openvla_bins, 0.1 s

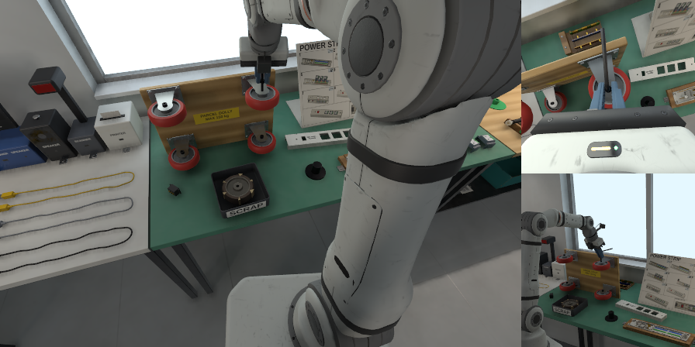R 4 -263 652, -2 24 97, 100 -3 3, 11. Camera 633, 0 -62 -78

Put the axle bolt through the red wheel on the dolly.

128 129 130 128 128 128 0
